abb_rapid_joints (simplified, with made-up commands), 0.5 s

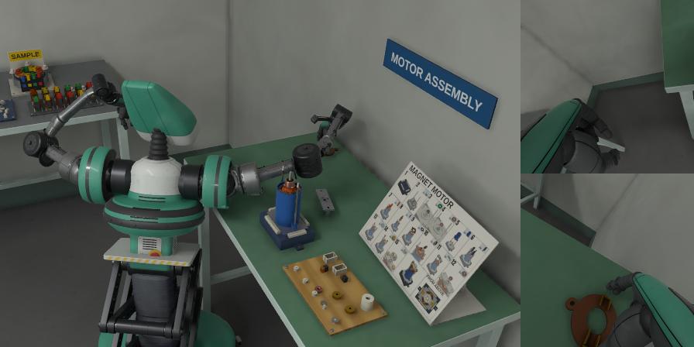R joints -16 107 37 62 125 -65 -38, 595 -573 30, 0 0 -100, 96 30 0, 96, tips 15 -11 124, 24 104 125, 6 105 126, -10 40 66, -22 39 59. L joints 104 61 -29 131 -83 107 -138, 410 183 159, -1 0 -100, -91 41 1, 8, tips 15 -31 124, 15 -63 126, 7 -44 74, -10 -40 66, -22 -39 59. Torso joints 81. Base. Camera -1413 -436 1161, 84 5 -54, 8 -100 3
T_ROB_R: MoveAbsJ [-15.9,107.2,37.2,61.9,124.8,-64.7,-38.4], v10, fine, tool0;
T_ROB_R: g_MoveTo 96.0;
T_ROB_R: Set_thumb [14.7,-10.5,123.5];
T_ROB_R: Set_index [24.0,104.4,124.7];
T_ROB_R: Set_middle [6.0,104.6,125.6];
T_ROB_R: Set_ring [-9.6,40.4,65.8];
T_ROB_R: Set_little [-21.5,39.4,59.4];
T_ROB_L: MoveAbsJ [103.9,61.2,-29.2,130.7,-82.6,106.6,-138.0], v10, fine, tool0;
T_ROB_L: g_MoveTo 7.6;
T_ROB_L: Set_thumb [15.4,-31.0,124.1];
T_ROB_L: Set_index [15.3,-63.3,125.5];
T_ROB_L: Set_middle [6.7,-43.9,74.3];
T_ROB_L: Set_ring [-9.7,-40.4,66.2];
T_ROB_L: Set_little [-21.6,-39.2,59.3];
Set_torso [81.0];
Set_base [0.0,0.0,0.0];

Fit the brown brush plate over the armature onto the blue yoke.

T_ROB_R: MoveAbsJ [-17.0,106.4,36.9,62.8,124.9,-62.9,-38.8], v40, fine, tool0;
T_ROB_R: Set_thumb [14.7,-10.7,124.0];
T_ROB_R: Set_index [24.3,104.5,124.7];
T_ROB_R: Set_middle [6.0,104.4,125.7];
T_ROB_R: Set_ring [-9.6,40.5,65.8];
T_ROB_R: Set_little [-21.0,39.6,58.5];
T_ROB_L: g_MoveTo 7.3;
T_ROB_L: Set_thumb [15.4,-31.3,124.2];
T_ROB_L: Set_index [14.8,-62.4,125.0];
T_ROB_L: Set_ring [-9.6,-40.3,66.1];
T_ROB_L: Set_little [-21.2,-38.9,58.7];
